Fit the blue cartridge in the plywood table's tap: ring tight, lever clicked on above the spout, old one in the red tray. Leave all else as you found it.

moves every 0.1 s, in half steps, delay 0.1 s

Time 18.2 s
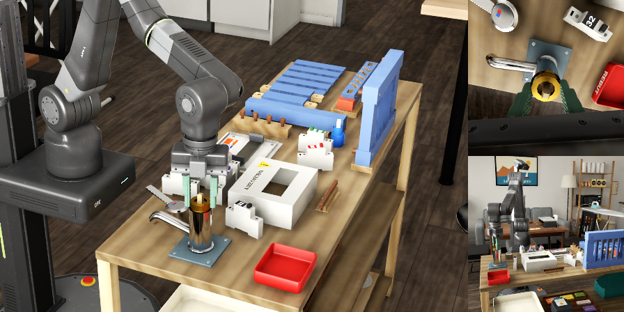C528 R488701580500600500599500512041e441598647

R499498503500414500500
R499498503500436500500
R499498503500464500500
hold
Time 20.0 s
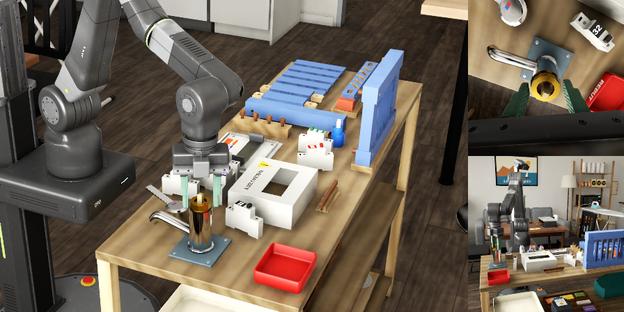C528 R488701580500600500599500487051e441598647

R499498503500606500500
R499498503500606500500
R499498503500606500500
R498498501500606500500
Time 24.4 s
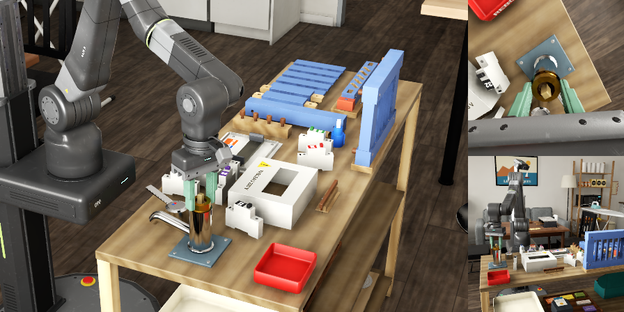C528 R488701580499600500435500424041e442598647

R501498502501394497500
R501498502502394499500
R501498502502394499500
R501498502502394499500
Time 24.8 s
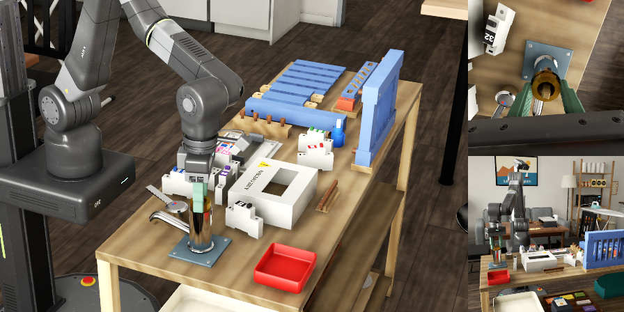C528 R488701580499600500509500400041e441598647

R501498502502392499500
R501498502502392499500
R501498502502394499500
R501498502502394499500
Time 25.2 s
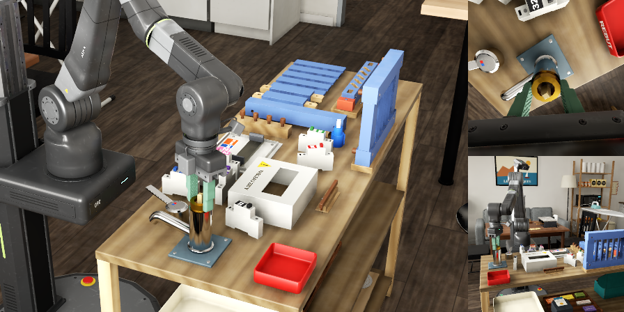C528 R488701580500600499578500437041e441598647

R501498502502394499500
R501498502502394499500
R499498503502394499500
R499498503502396499500
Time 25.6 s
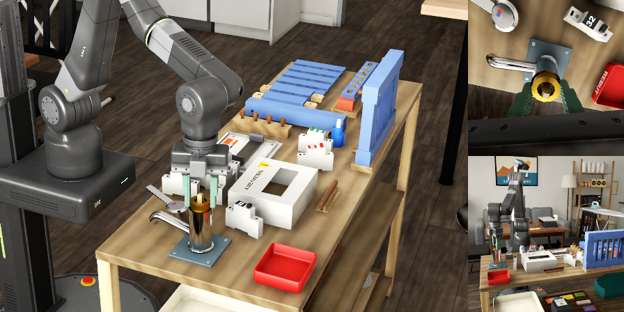C528 R488701580500600500599500512041e441598647

R499498503500412500500
R499498503500436500500
R499498503501466502500
R499498503501488502500
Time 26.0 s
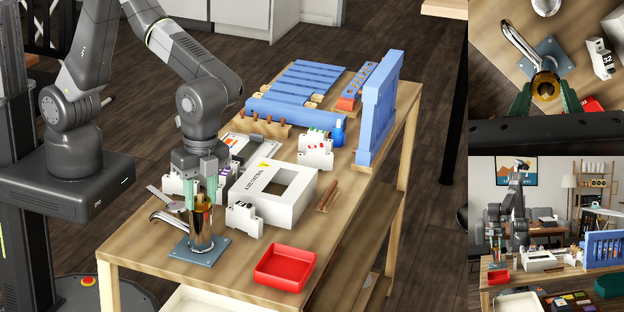C528 R488701580500600500582500557041e441598647

hold
hold
R499498503500500500510
hold
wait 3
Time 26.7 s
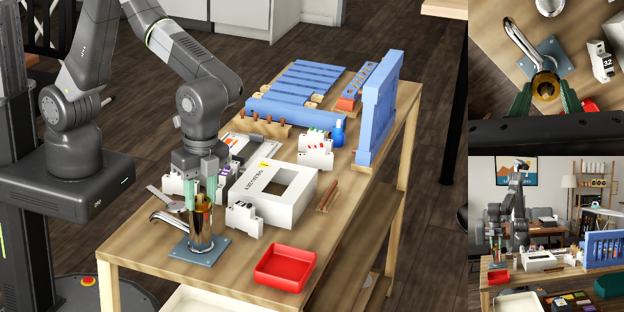C528 R488701580500600500582500558051e441598647

hold
R499498503500504500500
R499498503500524500500
R499500503500550500500
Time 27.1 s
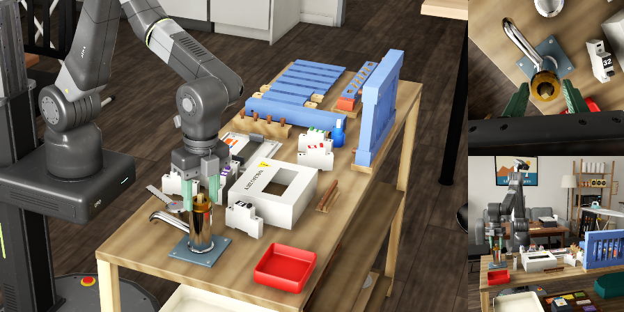C528 R488701580500600500586500551051e441598647

R498500501500576500500
R498498501500596500500
R499498503500604500500
R499498503500606500500
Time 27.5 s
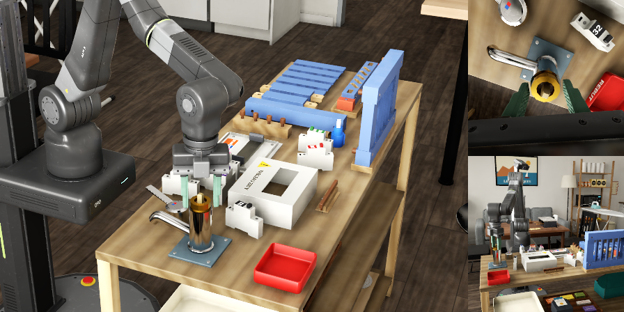C528 R488701580500600500599500488051e441598647

R499498503500606500500
R498498501500606500500
R499500503500606500500
R499500503500606500500
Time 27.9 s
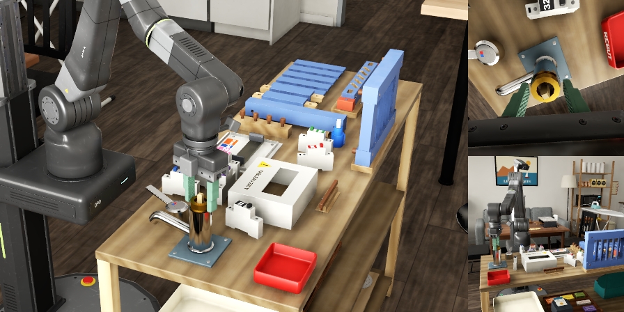C528 R488701580500600500560500420051e441598647

R499498503500606500500
R496498501500608500500
R496498501500608500500
R499498503500606500500
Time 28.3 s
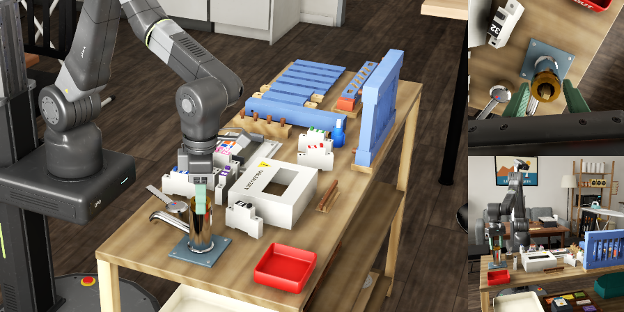C528 R488701580500600500484500401051e441598647

R501498502500606500500
R499498503500606500500
R499498503500606500500
R499498503500606500500
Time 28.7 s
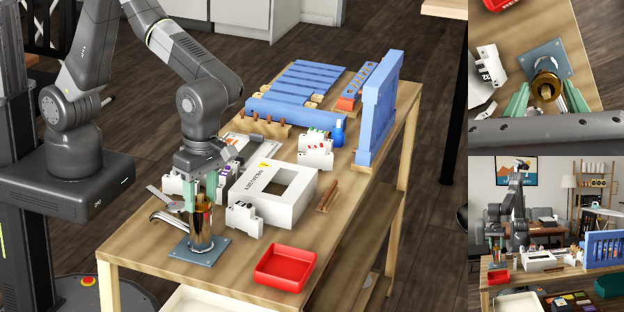C528 R488701580500600500418500442051e441598647

R499500503500606500500
R498500501500606500500
R498498501500606500500
R499498503500606500500
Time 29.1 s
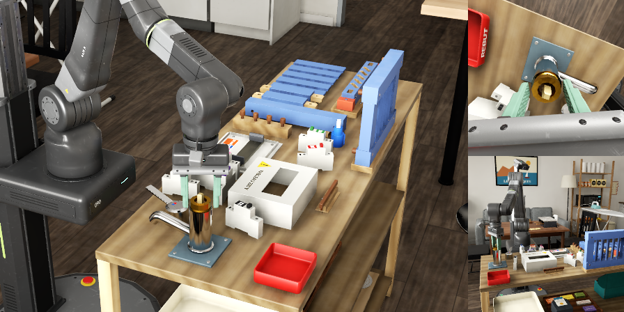C528 R488701580500600500402500518051e441598647

R499498503500606500500
R499498503500606500500
R499498503500606500500
R499498503500604500500
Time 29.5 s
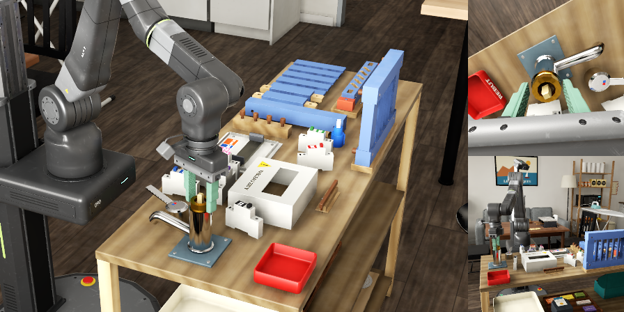C528 R488701580500600500444500583051e442598647

R498500501500588500500
R498500501498564501500
R499498503498534501500
R499496503500512500500
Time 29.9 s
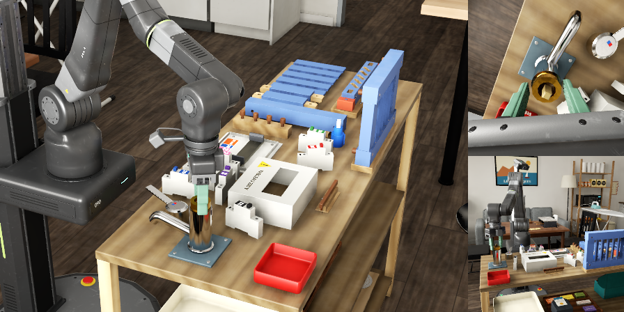C528 R488701580500600500490500599051e442598647

hold
R499500503500500500460
R499500503499498498460
R499498503499498498460
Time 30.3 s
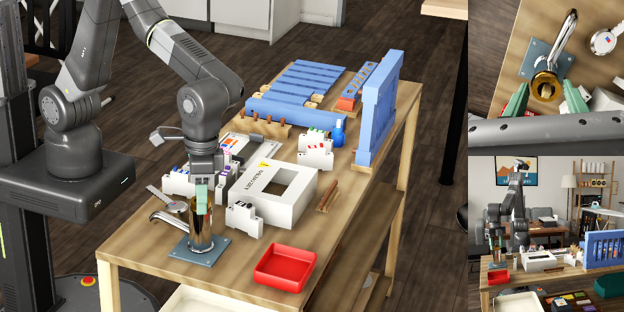C528 R488701580500600500491500600051e442598647

R496498501500500500500
R499498503
R499498503500500500490
R499498503500496500490
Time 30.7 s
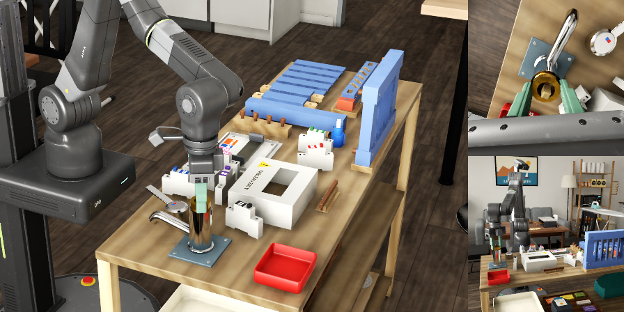C528 R488701580500600500491500600041e441598647

R499498503500476500490
R499498503500450500500
R499498503500424500500
R498498501500404500500
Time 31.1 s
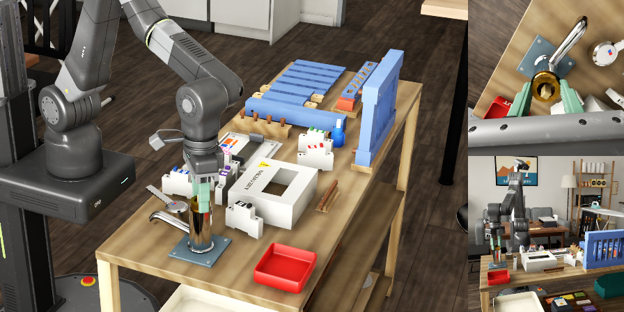C528 R488701580500600500457500590041e441598647

R498498501500396500500
R498498501500394500500
R498498501500394500500
R498498501500394500500
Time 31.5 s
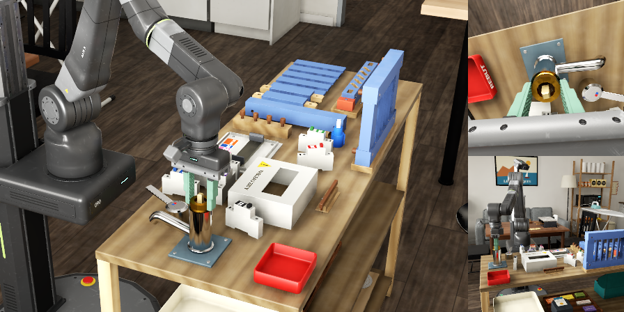C528 R488701580500600500406500533041e441598647

R500498500500394500500
R500498500500394500500
R501498502500392500500
R501498502500392500500
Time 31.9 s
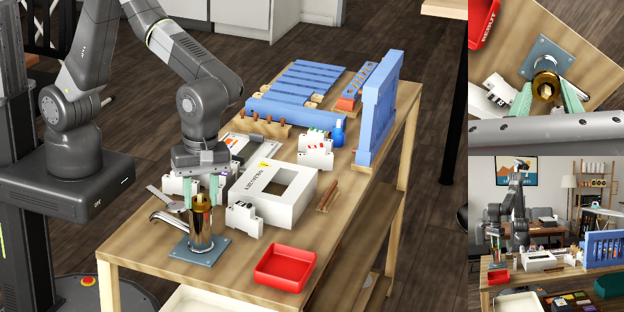C528 R488701580500600500410500455041e441598647

R500498500500394500500
R500498500500394500500
R501498502500394500500
R501498502500394500500
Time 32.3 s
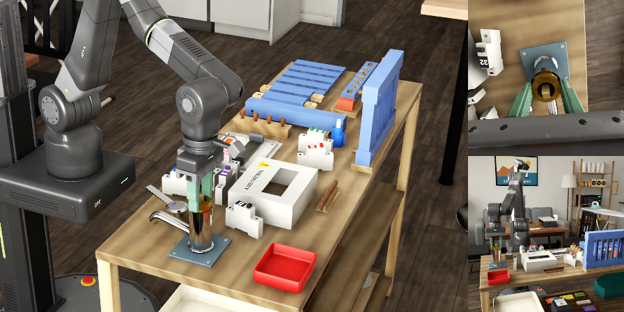C528 R488701580500600500469500405041e441598647

R501498502500394500500
R501498502500394500500
R501498502500392500500
R501498502500392500500
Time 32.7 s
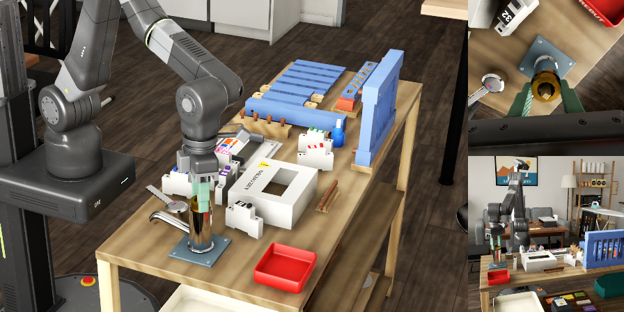C528 R488701580500600500547500412041e441598647

R501498502500394500500
R501498502500394500500
R501498502500394500500
R501498502500394500500
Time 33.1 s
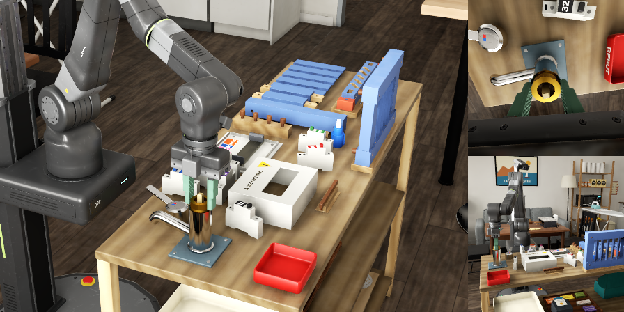C528 R488701580500600500596500472041e441598647

R499498503500394500500
R499498503500396500500
R499498503500412500500
R499498503500436500500
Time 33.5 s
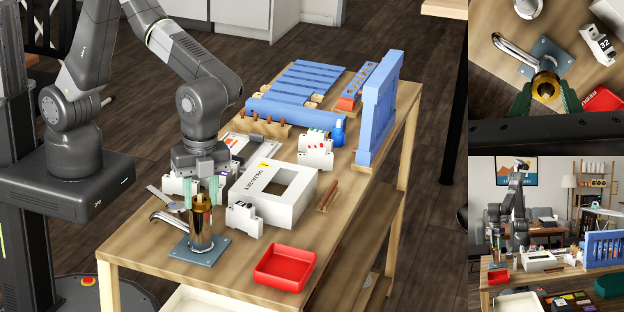C528 R488701580500600500590500544041e441598647

R499498503500464500500
hold
hold
hold
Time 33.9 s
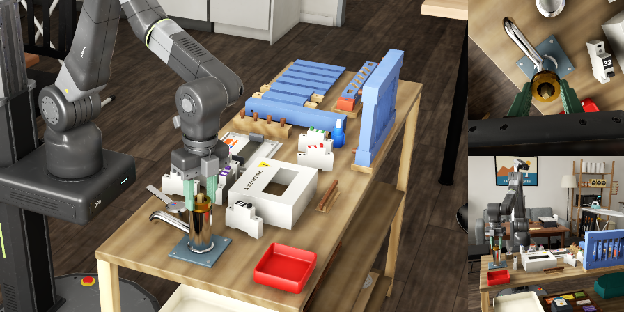C528 R488701580500600500581500558041e441598647

R499498503500500500510
hold
hold
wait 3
R499498503500514500500
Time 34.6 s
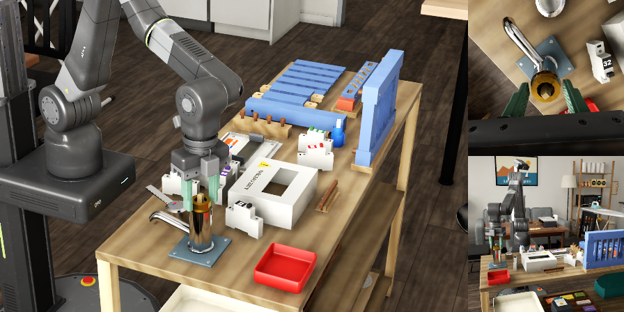C528 R488701580500600500581500558051e441598647

R499498503500536500500
R499498503500562500500
R498500501500586500500
R498500501500598500500
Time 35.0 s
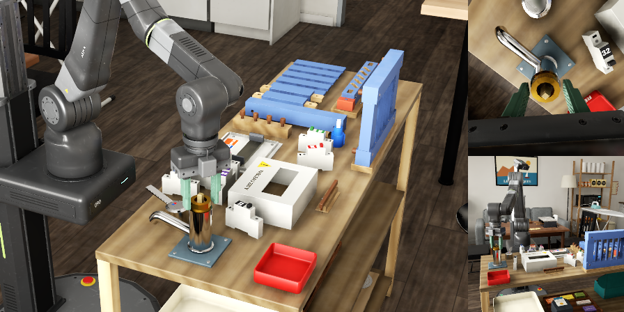C528 R488701580500600500596500527051e441598647

R499498503500602500500
R499498503500604500500
R499498503500604500500
R498498501500604500500
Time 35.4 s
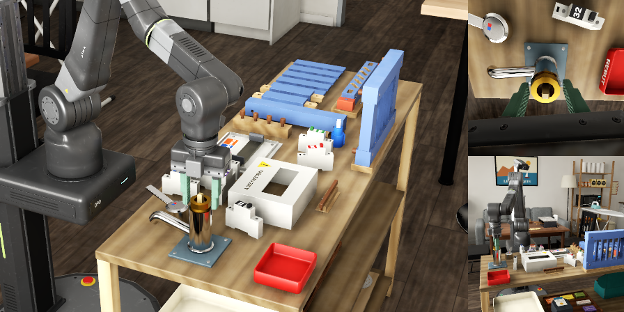C528 R488701580500600500588500452051e441598647

R499498503501604502500
R499498503501604502500
R499500503500602500500
R498498501498602501500
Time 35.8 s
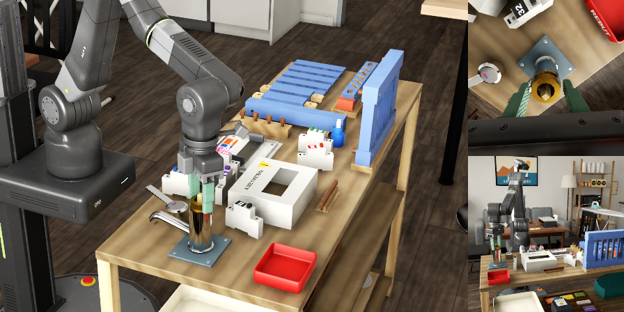C528 R488701580500600500529500404051e442598647

R496498501498604501500
R499498503500604500500
R499498503500604500500
R499500503500604500500
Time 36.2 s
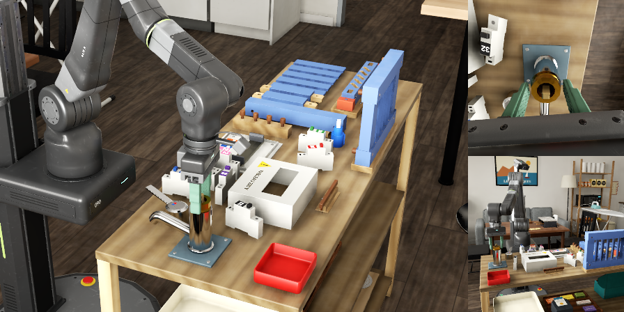C528 R488701580500600500454500411051e442598647

R499500503500604500500
R499498503500604500500
R498498501500602500500
R499498503500602500500
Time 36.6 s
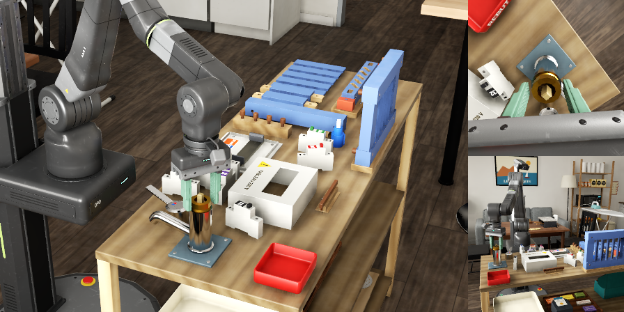C528 R488701580500600500405500470051e442599647

R499498503498604501500
R499498503498604501500
R499498503499604498500
R498498501499594498500
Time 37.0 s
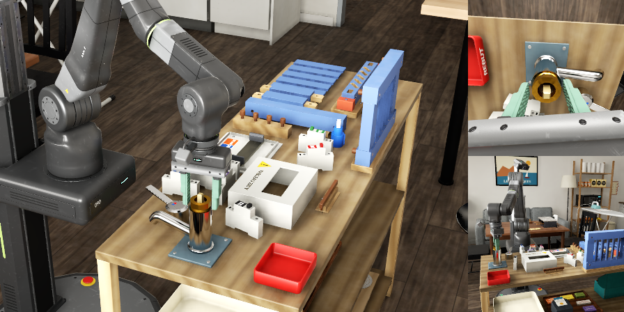C528 R488701580500600500411500545051e441598647

R498500501500574500500
R499500503500548500500
R499498503500522500500
hold
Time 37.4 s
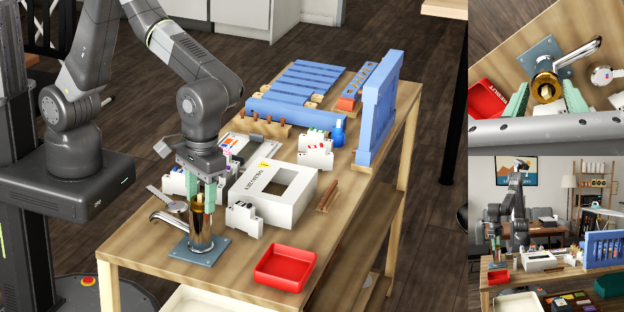C528 R488701580500600500442500581051e441598647

hold
R499500503500498500460
R499498503500498500460
R499498503500500500460
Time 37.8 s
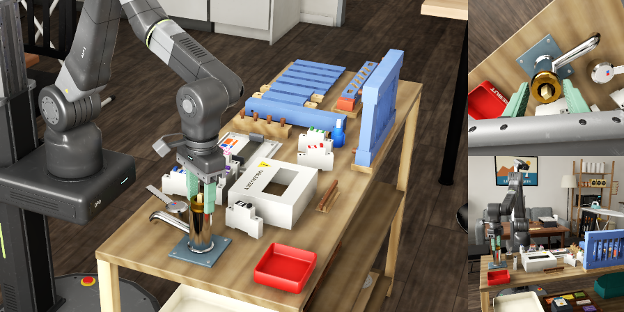C528 R488701580500600500442500581051e442598647

hold
hold
R498498501500500500490
R498498501500488500490
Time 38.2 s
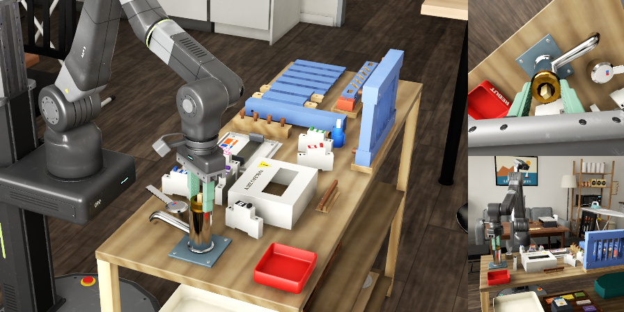C528 R488701580500600501442499582041e442598647

R498498501499464498490
R498498501499438498500
R498498501500416500500
R498498501499404498500
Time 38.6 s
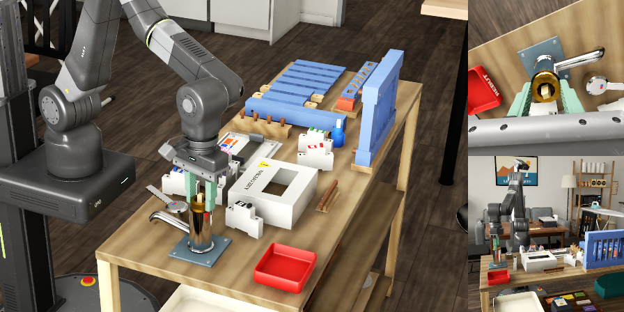C528 R488701580500600500414499550041e442598647

R498498501499400498500
R500498500499400498500
R500498500499400498500
R500496500499398498500
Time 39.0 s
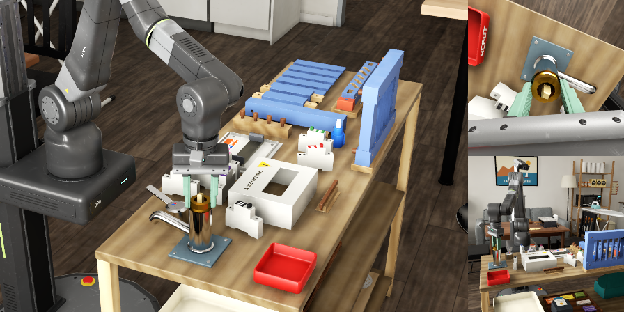C528 R488701580500600500402499478041e442598647

R500496500500398500500
R500496500502398499500
R500496500502398499500
R500496500502400499500
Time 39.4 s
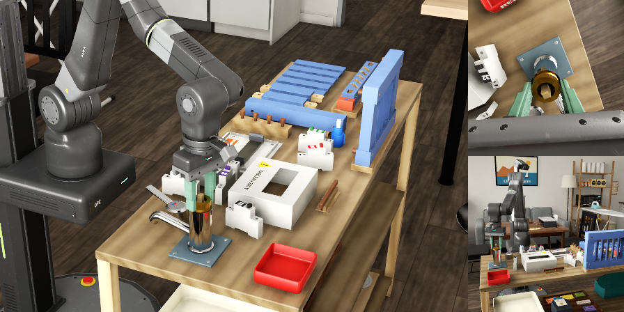C528 R488701580499600500445499416041e441598647

R501496502501400497500
R501496502502398499500
R501496502502398499500
R501496502502398499500
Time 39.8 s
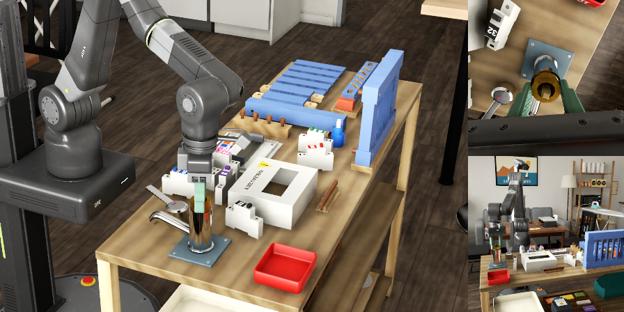C528 R488701580500600499518499402041e441598647

R501496502502400499500
R501494502502400499500
R501494502502398499500
R501494502502398499500
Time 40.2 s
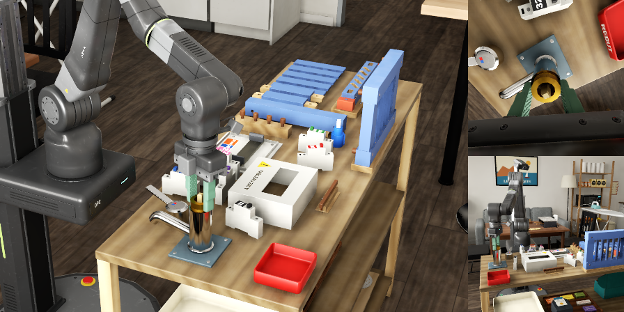C528 R488701580500600499581499441041e441598648

R501494502503400501500
R499494503503410501500
R499494503500426500500
R499492503500452500500
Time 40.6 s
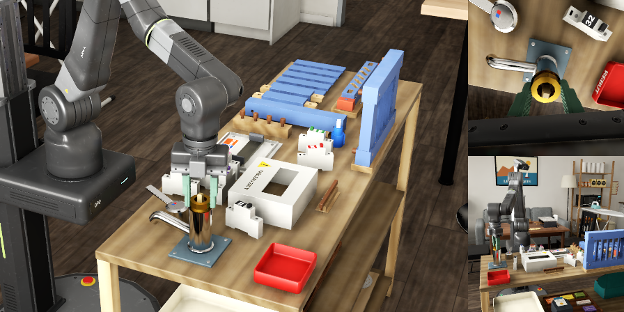C528 R488701580500600500600500503041e441598647

R499490503501480502500
R499490503500496500500
hold
R499496503500500500500
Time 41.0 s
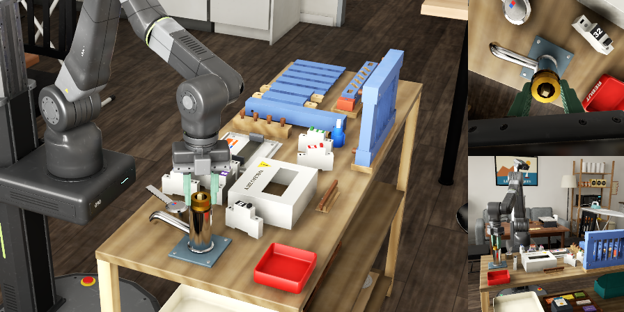C528 R488699580500600500599500512041e441598648

hold
hold
R499474503
R499448503
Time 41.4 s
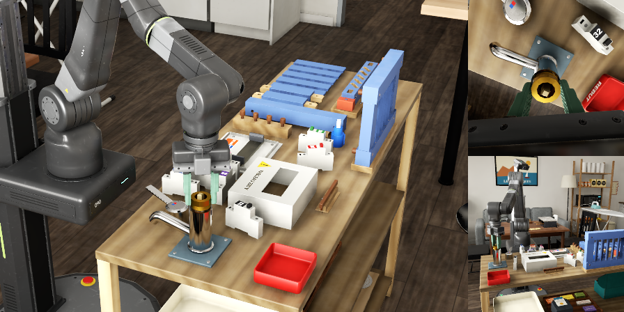C528 R488698580500600500599500512041e440598648

R499426503
R494424502
R479450501500506500500
R460486502500514500500
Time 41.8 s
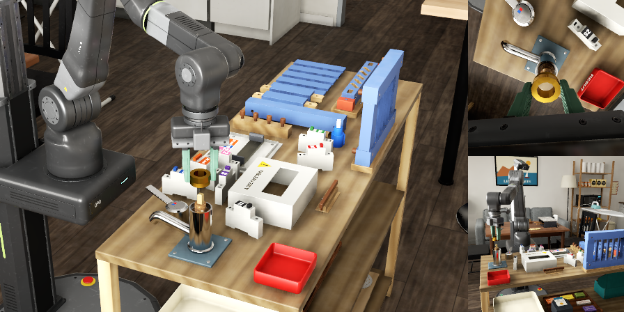C528 R486684580500600500599500511041e436595652

R443522501500524500500
R430546502500530500500
R426560501500534500500
R430564502500534500500
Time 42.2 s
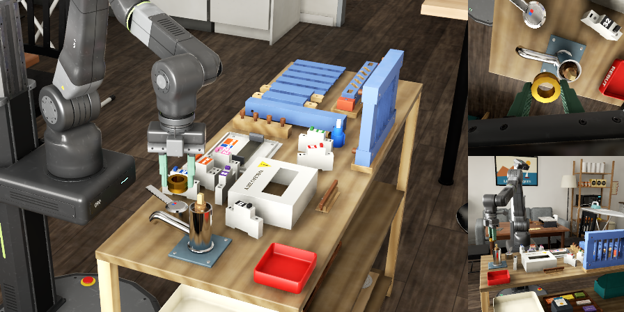C528 R473693580500600500599500489041e431593652

R435568502500534500500
R439570501498534501500
R441574502498536501500
R449574501500534500500
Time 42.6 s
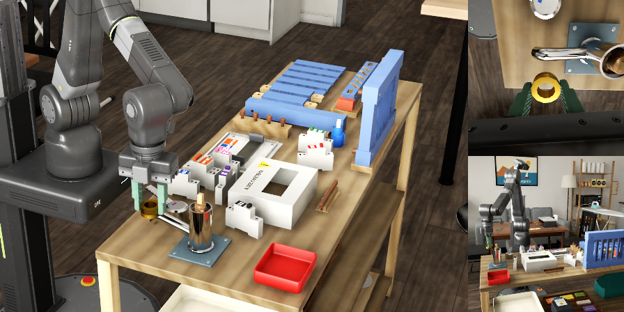C528 R459709580500600500593500464041e429594648

R465562502500524500500
R482544502501512502500
R492522503501506502500
R497506503500502500500
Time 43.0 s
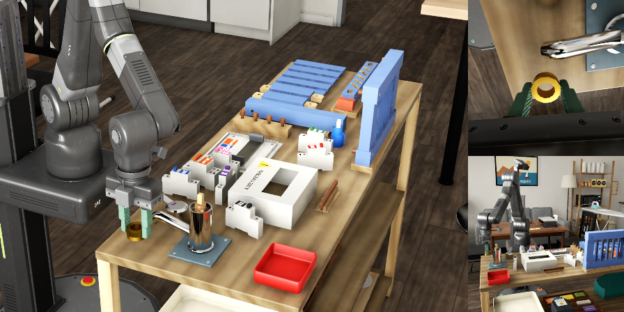C528 R454719580500600501588501452041e431597643

R499498503
hold
hold
hold
R499516503
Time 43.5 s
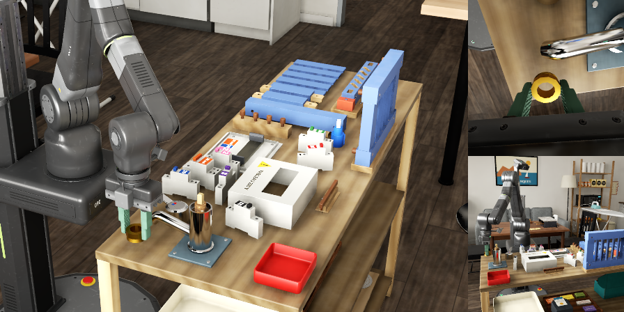C528 R454720580500600500588500452041e431597643

R499532503
R499532503
R501520502497500499512
R501508502
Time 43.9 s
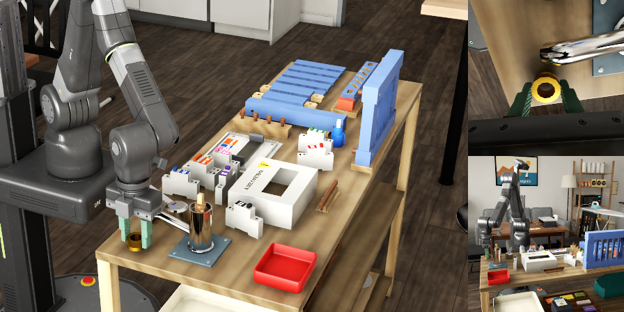C528 R454726580500600500588500452041e433599639

R499500503500500500500
hold
hold
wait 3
R501474502500500500474
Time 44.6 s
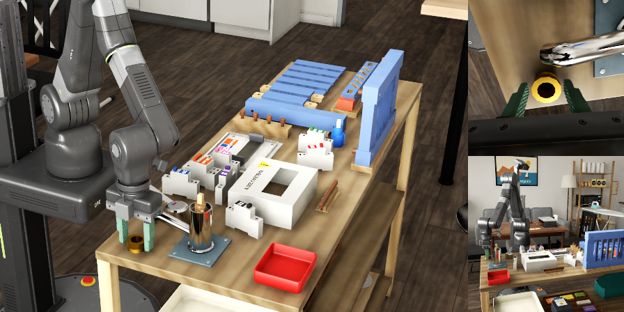C528 R454726580500600500588500452053e433599639

R501444502
R505418502500498500500
R514404503500496500500
R530402502500496500500
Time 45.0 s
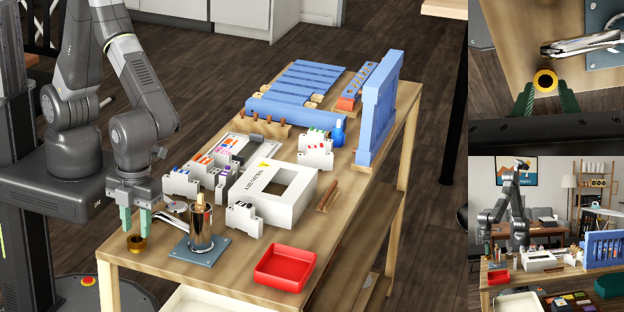C528 R455713580500600500588500453027e428594647

R546408503500496500500
R566424502500494500500
R584442502500494500500
R594464502500496500500
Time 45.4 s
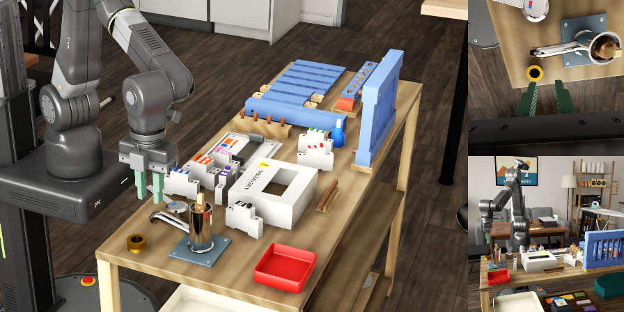C528 R467695580500600500590500457027e430592652

R595478504500496500500
R580488503
R558496502500498500500
R529498503
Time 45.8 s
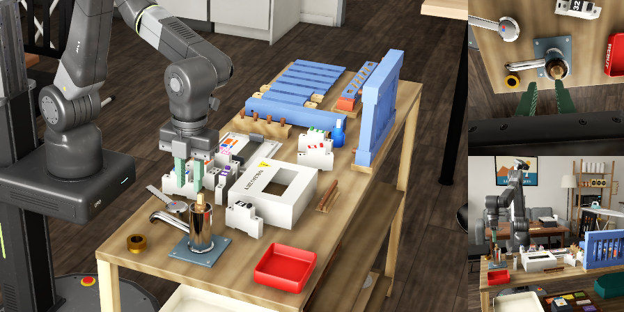C528 R486691580499600500591500459027e438596650

R507498502
hold
hold
hold
